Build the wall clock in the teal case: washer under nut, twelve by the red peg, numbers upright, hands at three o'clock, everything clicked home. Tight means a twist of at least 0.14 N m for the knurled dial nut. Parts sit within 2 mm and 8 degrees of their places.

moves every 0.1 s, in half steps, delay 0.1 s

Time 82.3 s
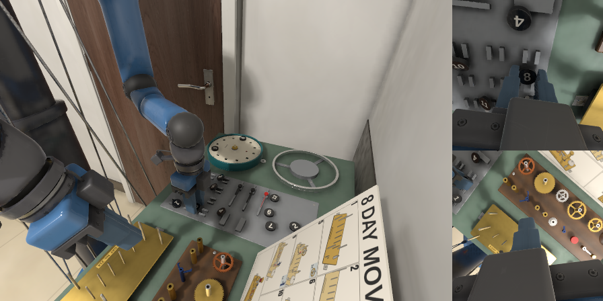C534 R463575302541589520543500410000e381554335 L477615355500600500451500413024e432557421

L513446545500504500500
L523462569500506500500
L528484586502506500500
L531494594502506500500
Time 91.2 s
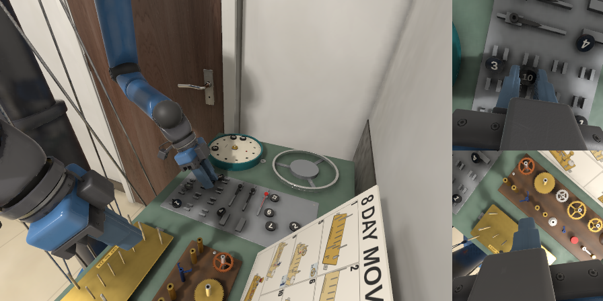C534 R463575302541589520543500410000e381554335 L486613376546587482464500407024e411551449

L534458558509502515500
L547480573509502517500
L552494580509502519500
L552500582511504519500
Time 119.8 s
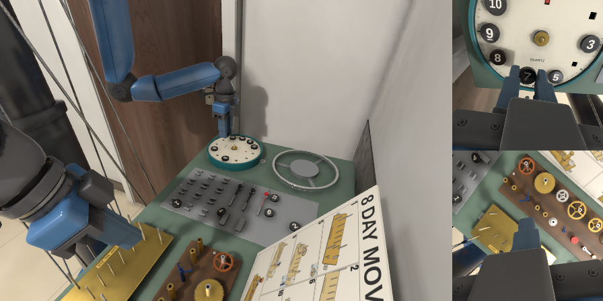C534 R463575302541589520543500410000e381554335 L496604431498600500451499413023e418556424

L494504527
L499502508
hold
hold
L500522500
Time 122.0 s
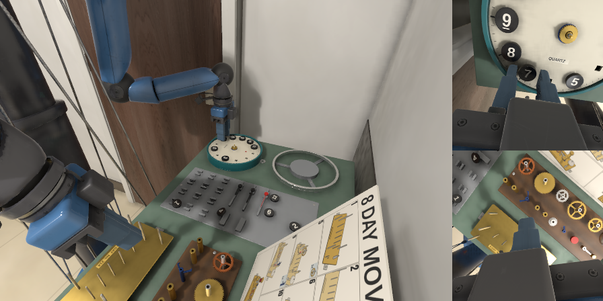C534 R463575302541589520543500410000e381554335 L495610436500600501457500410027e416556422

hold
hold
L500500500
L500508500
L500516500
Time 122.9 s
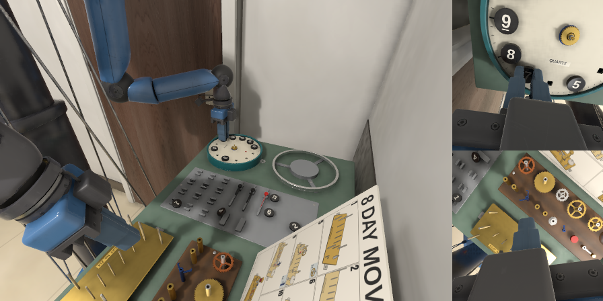C534 R463575302541589520543500410000e381554335 L495612436501600501457501410012e416555422

hold
hold
L498494500
L502466494500500502522
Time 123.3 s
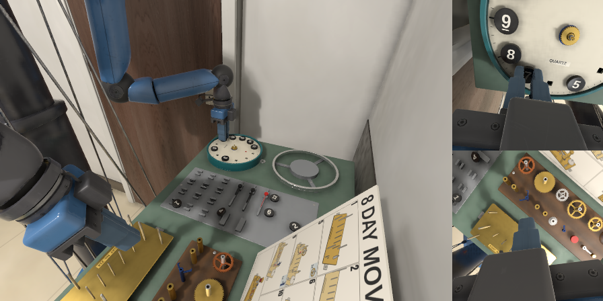C534 R463575302541589520543500410000e381554335 L494612436500600500457500410012e416556422

L516456467
L523470436
L526486418
L531494408
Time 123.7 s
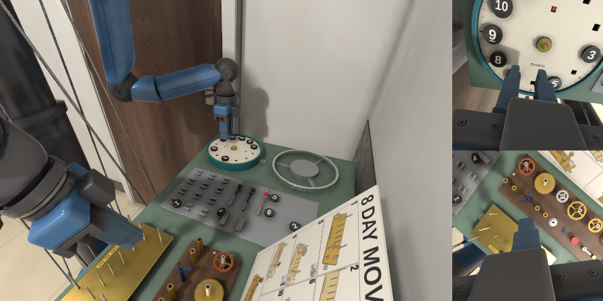C534 R464575302541589519543500410000e381554335 L498605427499600501457500410031e418556424

L535498405498498500500
L535500405
L535500405
L535500405
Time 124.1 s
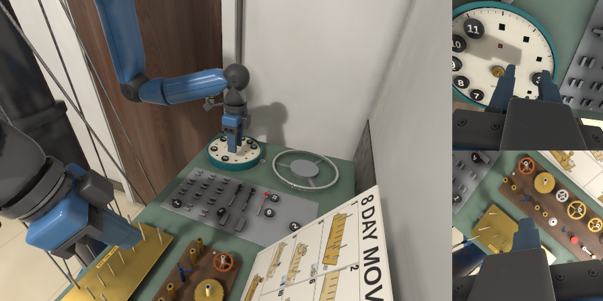C534 R463575302541589520543500410000e381554335 L505605406499600501458500409034e427557425

L535500405
L533498403
L533498403498498498500
L535500405
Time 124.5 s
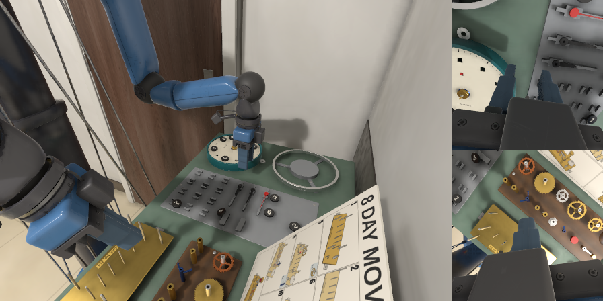C534 R463575302541589520543500410000e381554335 L513605384500600501458500409034e440556420

L535500405
L535500405500500500500
L533504407
L532508413
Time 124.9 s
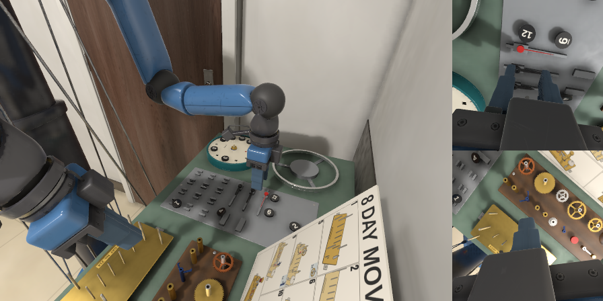C534 R463575302541589519543500410000e381554335 L521605363500600501458501409034e453552409

L523520434
L515528457
L507520481498498500500
hold
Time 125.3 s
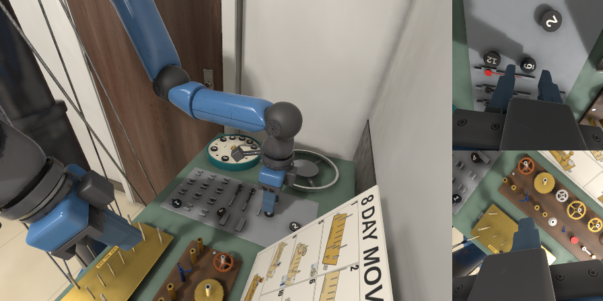C534 R463575302541589520543500410000e381554335 L525610350500600501459501409034e462547399

hold
hold
L500522502
L500542502
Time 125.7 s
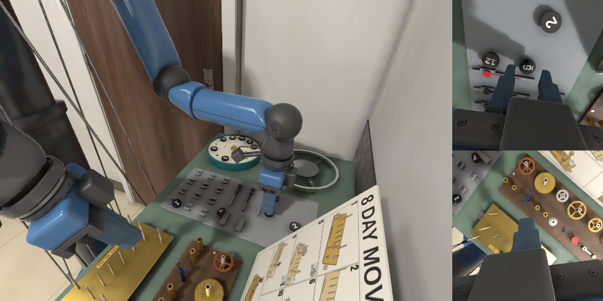C534 R463575302541589520543500410000e381554335 L525610350500600500459500409034e462547399

L500534502
L500514500
L498504500
hold
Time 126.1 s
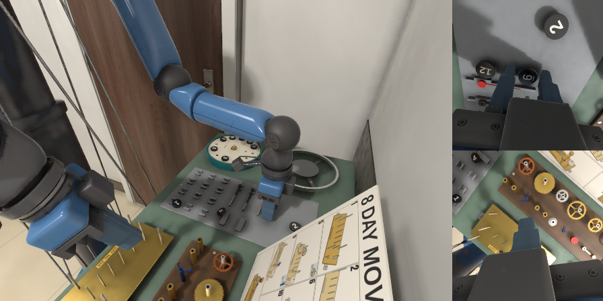C534 R464575302541589520543500410000e381554335 L525617350500600500459500409034e463547399

L500500500500500500465
L500500500
hold
hold
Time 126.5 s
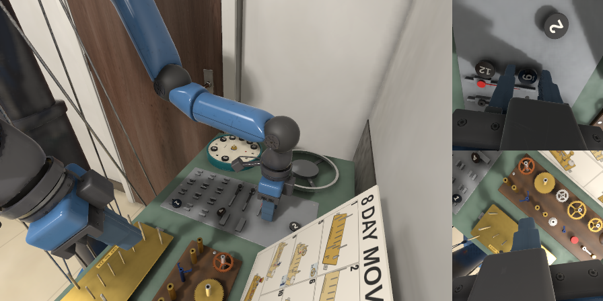C534 R463575302541589520543500410000e381554335 L525617350500600500459500409034e463547399

hold
hold
hold
hold
L500480500
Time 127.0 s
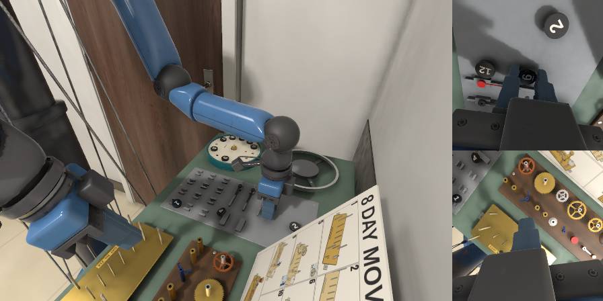C534 R463575302541589520543500410000e381554335 L525617350500600500459500409024e463547399

L498460504500504500500
L488446525500518500500
L476444550500534500500
L463462577502546500500
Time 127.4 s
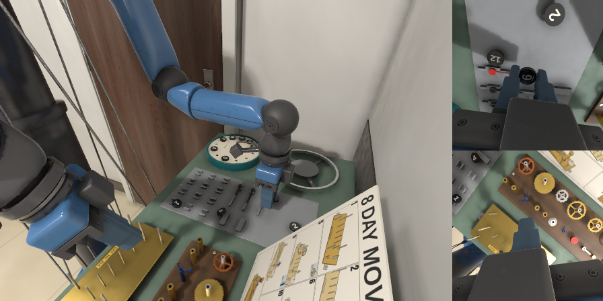C534 R464575302541589520543500410000e381554335 L523607354500600500450500413024e461548401

L457484593502552500500
L453496602502556500500
L453500602502558500500
L453502600502558502500
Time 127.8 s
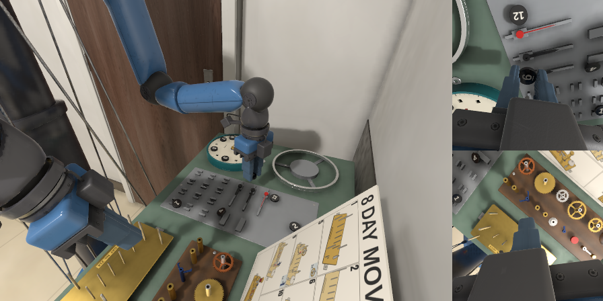C534 R463575302541589520543500410000e381554335 L514604374501600500420501440024e448554413

L453502600502558502500
L453502600502558500500
L453502600504556500500
L453500602504556500500
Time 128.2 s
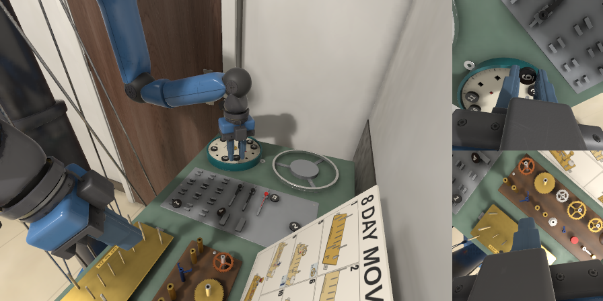C534 R463575302541589520543500410000e381554335 L504604396501600501402501480024e432557424

L453500602502558500500
L453502600502558502500
L455502595504556502500
L462506581504548500500
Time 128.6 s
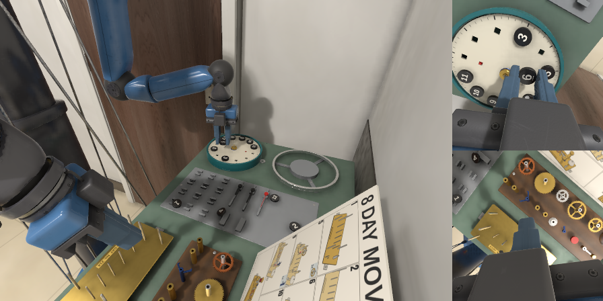C534 R463575302541589520543500410000e381554335 L493604419501600501403500524024e416556426

L472508560502536500500
L486506533502520500500
hold
hold
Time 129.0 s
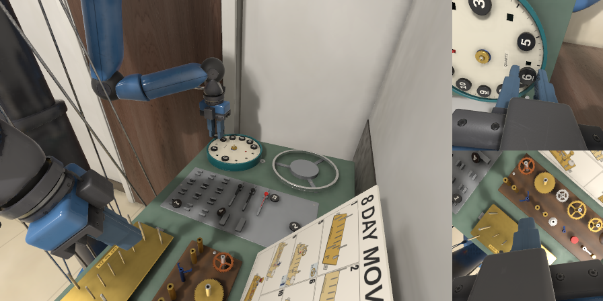C534 R463575302541589520543500410000e381554335 L488605429502600502411500545024e408554423

L500500500
L500502500
L498514500498498500500
L498526500496498500500
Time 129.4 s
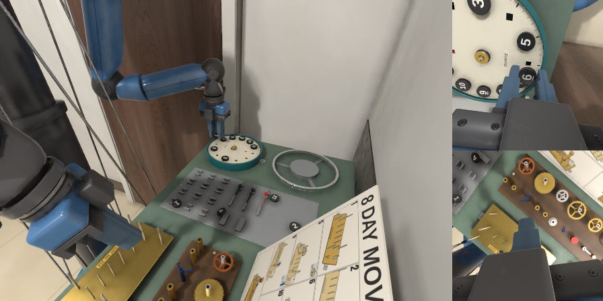C534 R463575302541589520543500410000e381554335 L488606429501600502411500545024e408554423

L498526500
L500520500498500498500
L500514500
L500510500500500500510
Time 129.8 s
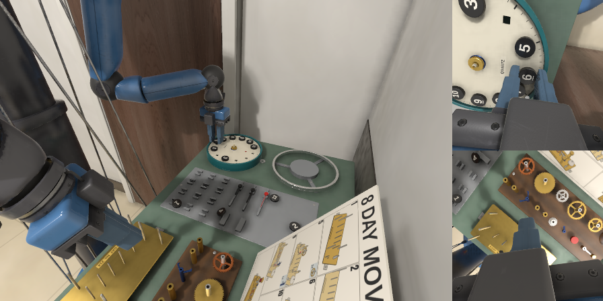C534 R463575302541589520543500410000e381554335 L488611429502600500410502544024e408554423

L500504500500500500505
hold
hold
hold
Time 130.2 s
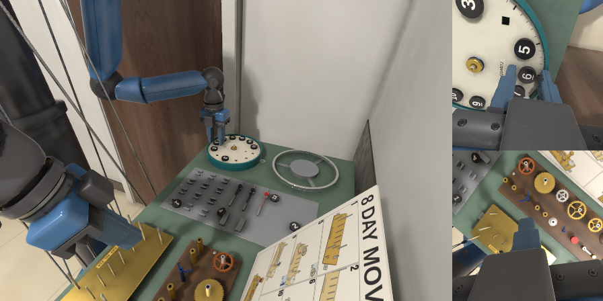C534 R463575302541589520543500410000e381554335 L488612429502600500410502544030e407554422

L500500500
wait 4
L500494500500500502500
L500488500500500504484
hold
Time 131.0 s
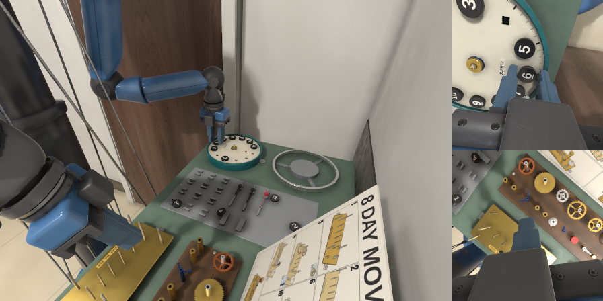C534 R463575302541589520543500410000e381554335 L488611429501600500410501544029e408554422

hold
hold
hold
hold
hold
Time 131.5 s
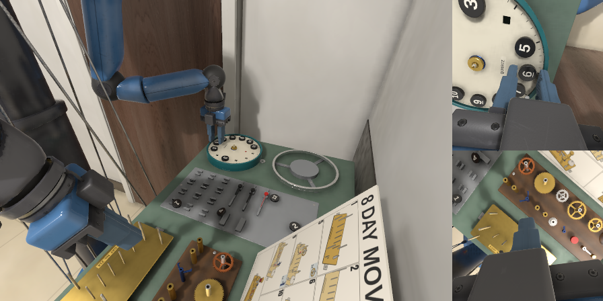C534 R463575302541589520543500410000e381554335 L488610429500600500410500544029e408554423

hold
hold
L500508500
L500516500
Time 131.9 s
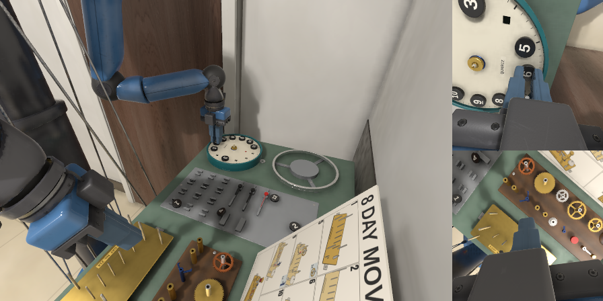C534 R463575302541589520543500410000e381554335 L488611429500600500410500544013e408554423

L500520500
L500528500
L500530500
hold
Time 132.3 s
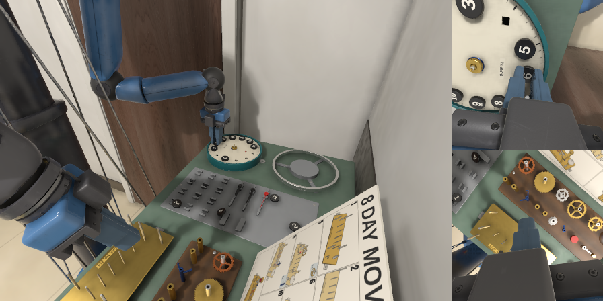C534 R463575302541589520543500410000e381554335 L488612429501600501410501544013e409554423

hold
L500496500
L498466496498502502521
L492456471502512502500
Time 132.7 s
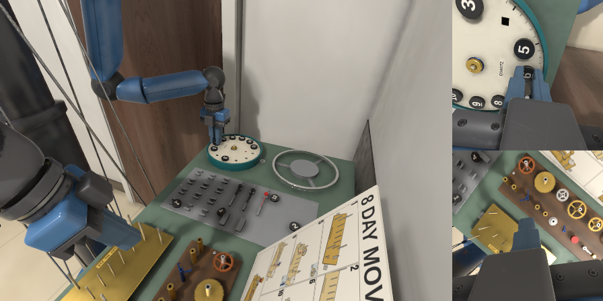C534 R463575302541589520543500410000e381554335 L488610429500600500411500545013e409554423

L480468441504522504500
L472484422504526506500
L470494412504528506500
L471498408503530508500
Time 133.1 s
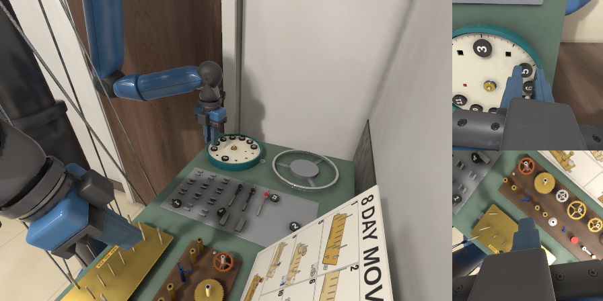C534 R463575302541589520543500410000e381554335 L483605416497600504419495559024e407554428

L473500408503530508500
L473500408503530508500
L469500408503530510500
L469498406501528510500
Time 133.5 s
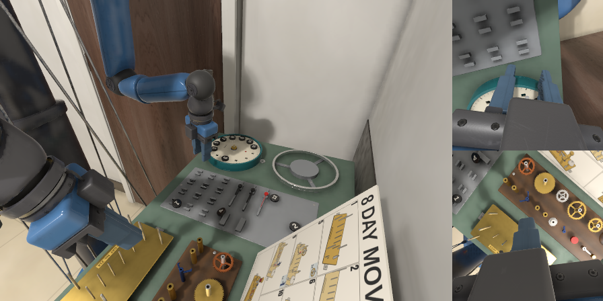C534 R464575302541589519543500410000e381554335 L477605395493599509435489575034e414555434

L469498406501528508500
L471500408501530508500
L471500408501530510500
L471504408501528512500
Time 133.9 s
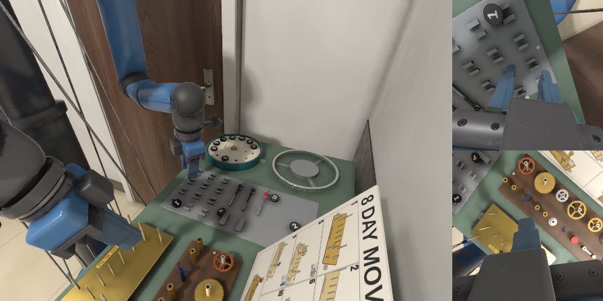C534 R463575302541589520543500410000e381554335 L470605375489599513455484588034e425556430

L474510414501526510500
L479520435501520508500
L487528459498514506500
L495518480
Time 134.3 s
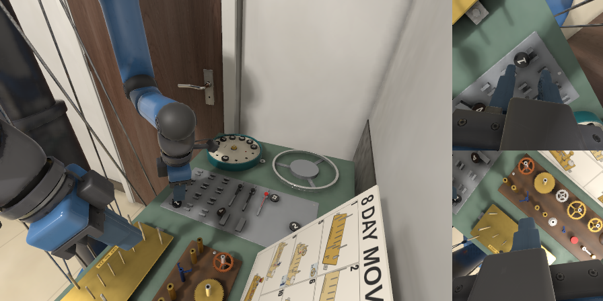C534 R463575302541589520543500410000e381554335 L465608359485597517472480594034e433557419

hold
L500500500
hold
L500502500500502500500
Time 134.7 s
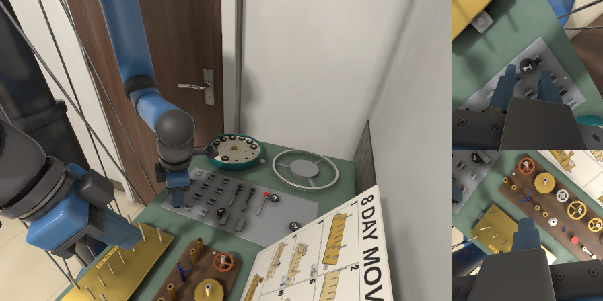C534 R463575302541589520543500410000e381554335 L464610358484597516474480594034e434556417

L500506500498512502500
L500510502496520504500
L498512504494524506500
L498514504494526506500
